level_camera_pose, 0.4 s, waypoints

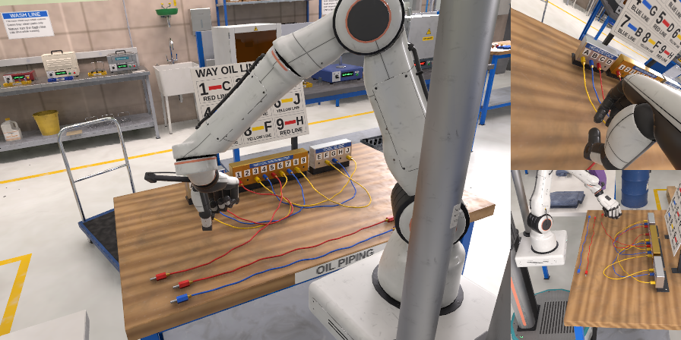R -153 522 834, -1 100 4, 10 -4 99, 2, tips 24 49 155, 25 84 157, 9 61 105, -14 57 94, -30 55 84. Base. Camera 590, -3 41 91, 100 6 0
R462631458499600504510496599002t500500500i500500500m500500500r500500500l500500500 B500500500

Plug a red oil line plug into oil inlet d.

R441637430496600499469500595002t500499500i500499500r500500499
